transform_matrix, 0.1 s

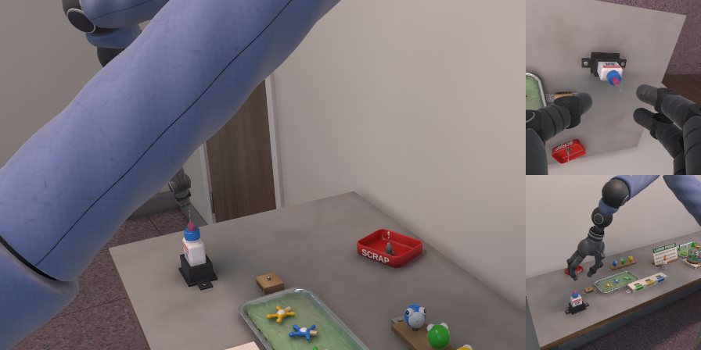R 656 -17 200, 35 13 -93, 46 84 29, 49, tips 0 -36 176, 15 36 178, -15 36 178. Camera -149 -841 638, 73 58 -36, 59 -80 -9
matrix: -0.813 0.463 0.355 0.656 0.532 0.837 0.128 -0.017 -0.238 0.293 -0.926 0.200; gripper: 0.049; thumb: 0.000 -0.036 0.176; index: 0.015 0.036 0.178; middle: -0.015 0.036 0.178

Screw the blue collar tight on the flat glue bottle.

done
